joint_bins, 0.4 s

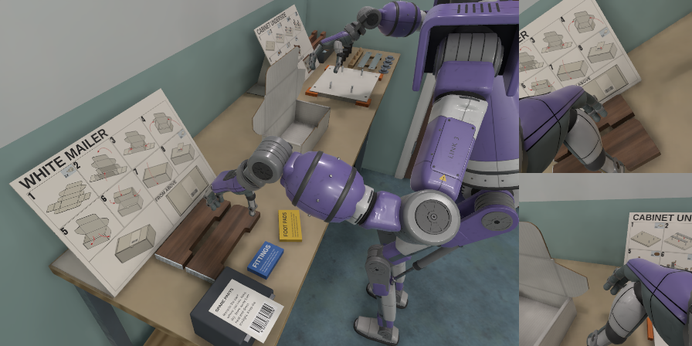R joints 19 71 0 122 78 -46 41, 448 -243 971, 1 57 -82, 100 -1 0, 73, tips 15 3 124, 21 91 125, 4 91 125, -13 91 122. L joints 17 50 19 104 57 -69 -1, 447 434 878, 0 -8 -100, -100 1 0, 74, tips 15 -2 124, 21 -91 125, 4 -91 126, -12 -91 121. Torso joints 444. Base. Camera 139 931 1455, 34 -70 -63, -90 -43 -1

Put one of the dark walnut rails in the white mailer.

128 128 128 128 128 128 128 193 128 128 128 128 128 128 128 128 128 128 128 128 134 133 130 96 144 137 99 198 128 128 128 128 128 128 128 128 128 128 128 128 128 128 128 128
